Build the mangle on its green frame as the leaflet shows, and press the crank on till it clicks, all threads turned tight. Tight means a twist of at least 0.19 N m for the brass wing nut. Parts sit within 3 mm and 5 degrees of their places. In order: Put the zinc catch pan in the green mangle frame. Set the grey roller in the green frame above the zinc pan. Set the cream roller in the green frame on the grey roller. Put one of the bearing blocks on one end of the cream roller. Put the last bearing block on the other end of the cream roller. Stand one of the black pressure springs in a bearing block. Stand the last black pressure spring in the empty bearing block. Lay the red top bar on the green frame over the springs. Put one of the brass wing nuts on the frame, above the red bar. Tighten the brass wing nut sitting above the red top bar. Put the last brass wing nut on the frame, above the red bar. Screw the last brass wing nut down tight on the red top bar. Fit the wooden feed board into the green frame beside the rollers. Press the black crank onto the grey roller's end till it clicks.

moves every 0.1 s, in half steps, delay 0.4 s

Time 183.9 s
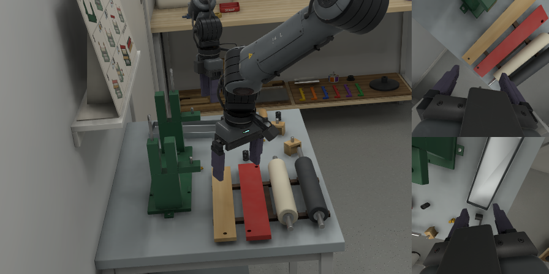C527 R485700701495600494463504593054e518588767 L502684562490598514581500558094e552575502

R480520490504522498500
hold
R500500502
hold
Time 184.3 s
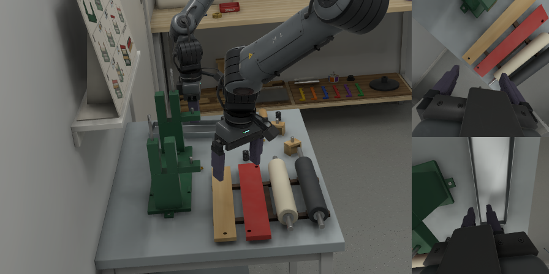C527 R473712693500600499507501600028e512602750 L502684562490598514581500558094e552575502

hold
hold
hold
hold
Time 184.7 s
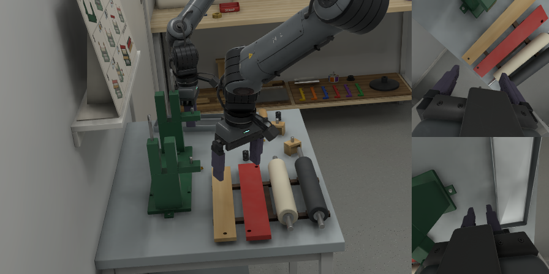C527 R471714692500600500514500599028e510605745 L502684562490598514581500558094e552575502

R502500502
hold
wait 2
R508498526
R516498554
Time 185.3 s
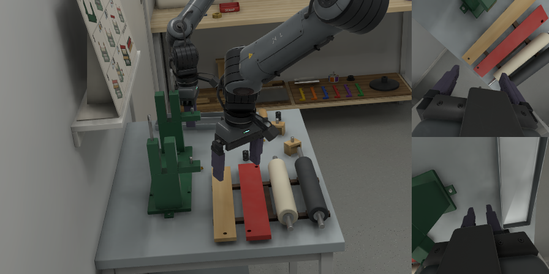C527 R471714693500600500513500599028e510604746 L502684562490598514581500558094e552575502

R520500566
R516500554
R508500528
R502500510
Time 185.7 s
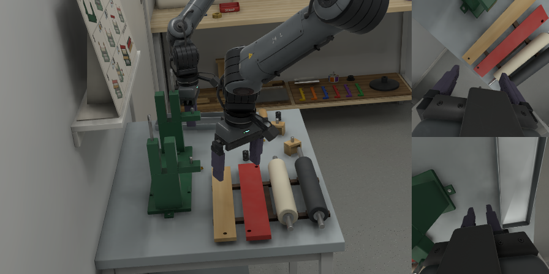C527 R472714695500600500513500599028e511604747 L502684562490598514581500558094e552575502

hold
hold
hold
R490508500498498500500
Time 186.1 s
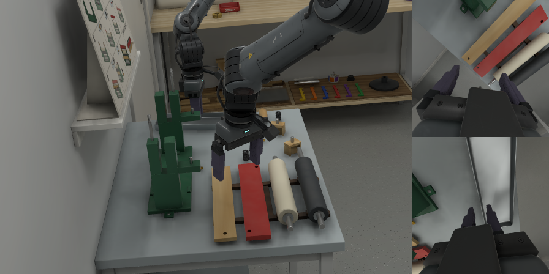C527 R475714706500600500513500599028e515600754 L502684562490598514581500558094e552575502

R482520500
R486530500 L500500500
R496534500
R500538500
